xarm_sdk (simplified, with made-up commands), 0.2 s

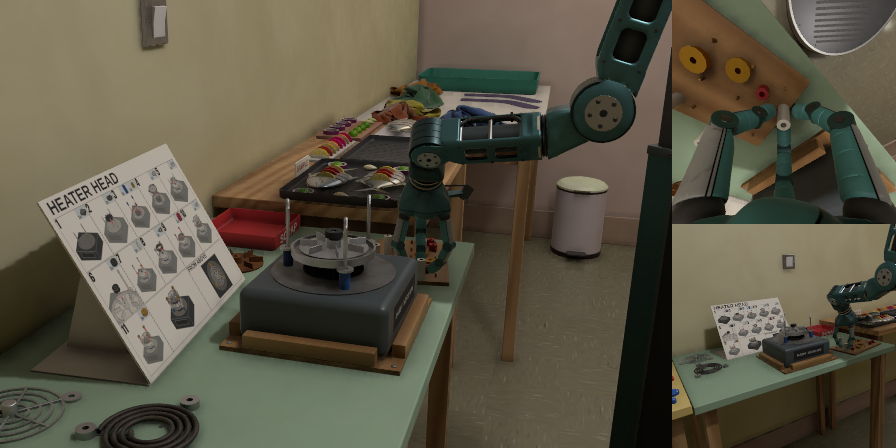R 275 -292 40, 0 0 -100, 53 85 0, 24, tips 0 -20 153, 18 10 153, -18 10 152. Base. Camera 1060 747 517, -48 -82 -30, -87 50 1
arm.set_servo_cartesian([274.7, -292.5, 40.3, -180.0, -0.3, 147.8])
arm.set_gripper_position(139)
arm.move_thumb(0.0, -20.3, 152.7)
arm.move_index(17.6, 10.1, 152.6)
arm.move_middle(-17.9, 10.3, 152.2)
base.move(0.0, 0.0, 0.0)

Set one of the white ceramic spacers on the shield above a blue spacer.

arm.set_servo_cartesian([274.7, -292.6, 40.7, -179.9, -0.2, 147.8])
arm.set_gripper_position(105)
arm.move_thumb(0.0, -15.8, 152.7)
arm.move_index(13.6, 7.6, 152.6)
arm.move_middle(-14.8, 8.8, 152.2)
